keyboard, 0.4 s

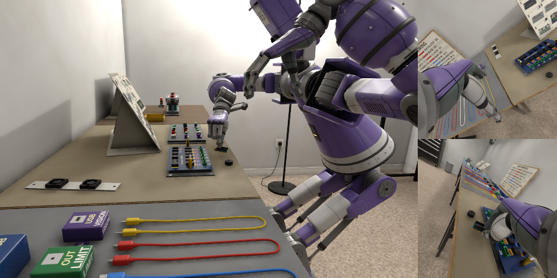R 40 275 920, -4 95 -31, -31 -31 -90, 0, tips 15 37 123, 17 52 124, 7 45 63, -10 43 56. L 146 58 619, 0 100 0, 99 0 12, 96, tips 15 12 123, 21 -106 124, 4 -106 125, -13 -107 122. Base. Camera 317, 0 26 96, 100 -1 0

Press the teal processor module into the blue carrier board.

R> a1 f14 s2
